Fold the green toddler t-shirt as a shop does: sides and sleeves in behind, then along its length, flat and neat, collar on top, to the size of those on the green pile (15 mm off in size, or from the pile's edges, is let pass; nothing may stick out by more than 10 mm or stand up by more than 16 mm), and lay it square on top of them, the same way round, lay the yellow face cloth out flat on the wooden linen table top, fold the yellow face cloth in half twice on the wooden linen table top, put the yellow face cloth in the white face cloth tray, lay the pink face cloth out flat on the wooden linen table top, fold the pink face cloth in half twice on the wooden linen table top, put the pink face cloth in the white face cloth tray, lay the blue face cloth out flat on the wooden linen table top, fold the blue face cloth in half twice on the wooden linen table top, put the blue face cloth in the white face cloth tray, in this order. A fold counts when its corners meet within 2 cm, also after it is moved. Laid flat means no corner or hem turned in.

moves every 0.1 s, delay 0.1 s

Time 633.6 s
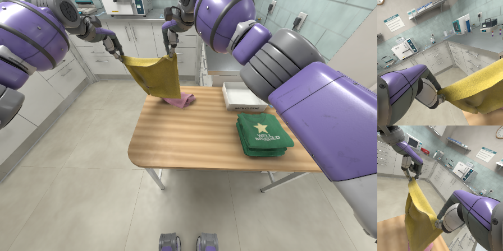C551 R475554389486599508445486582000t515539623i516556625m507545563r490543555e533527304 L421560393518598513497514401000t516460622i516443624m507455563r490457556e402534291 E500552

hold
R502503497 L503503496
R505507493 L505507492
R508511489501500500500e527514502 L507510489
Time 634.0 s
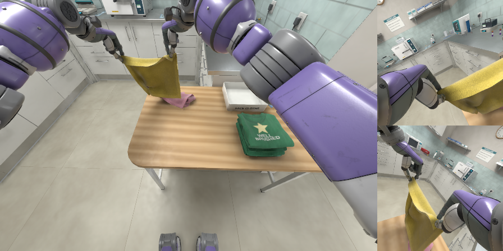C551 R476554389486599508445486582000t515539623i516556625m507545563r490543555e534527304 L422560393518598513497514401000t516460622i516443624m507455563r490457556e402534291 E500552

R509511487e528515501 L508511488500501500500
R510513486500499499500e526515499 L509512486
R509514485 L510514484
R510515483500499499500 L510513483
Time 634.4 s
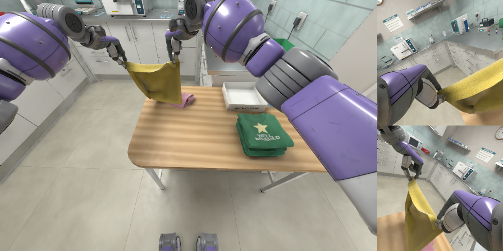C551 R479559384487599509445485582000t515539623i516556625m507545563r490543555e545534304 L425565388518598513496514401000t516460622i516443624m507455563r490457556e397538287 E500552

R510515482 L511514483
R512517481500499499500 L511516481
R511518481500499499500 L511517480
R512519479501499499500 L511518478
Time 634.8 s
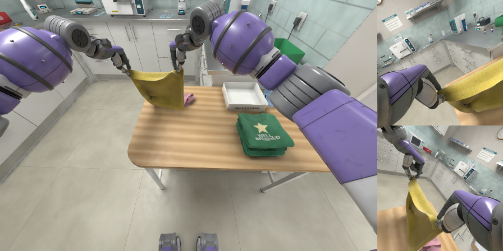C551 R484566376488599509443486581000t515539623i516556625m507545563r490543555e557542301 L429571379517598513496514401000t516460622i516443624m507455563r490457556e391542280 E500552

R511519478500499499500 L512518477
R512520476500498499500 L512518476501500500500
R512521475499498499500 L512519475501500501500e489505484
R512522474499498499500 L512519474501499501500e490504485
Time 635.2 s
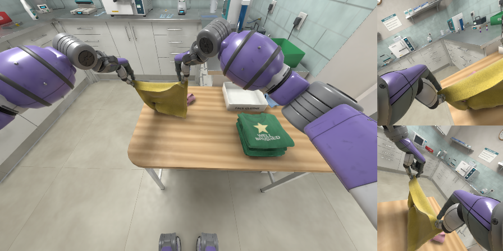C551 R488573368489599510442486580000t515539623i516556625m507545563r490543555e564547298 L434578371517597514496515401000t516460622i516443624m507455563r490457556e388545275 E500552

R511522473499498499500 L512519472
R511523472500498498500 L512520471500499501500
R511522471 L512519471
R511522471499498499500 L511520471501499501500t501490497
